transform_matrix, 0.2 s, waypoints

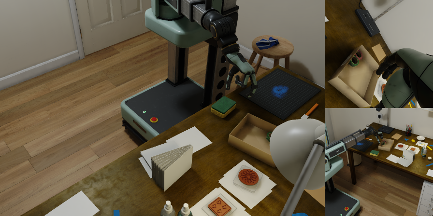R 299 682 170, 33 16 -93, -21 97 9, 70, tips 15 4 124, 24 89 125, 6 89 125, -10 40 66. Camera 1136 1252 927, -48 -58 -65, -77 64 0
matrix: -0.920 -0.213 0.330 0.299 -0.169 0.973 0.157 0.682 -0.355 0.089 -0.931 0.170; gripper: 0.070; thumb: 0.015 0.004 0.124; index: 0.024 0.089 0.125; middle: 0.006 0.089 0.125; ring: -0.010 0.040 0.066

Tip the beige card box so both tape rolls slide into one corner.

matrix: -0.920 -0.213 0.328 0.292 -0.170 0.973 0.155 0.674 -0.352 0.087 -0.932 0.176; gripper: 0.090; thumb: 0.015 -0.007 0.124; index: 0.024 0.099 0.125; middle: 0.006 0.100 0.125; ring: -0.010 0.041 0.066
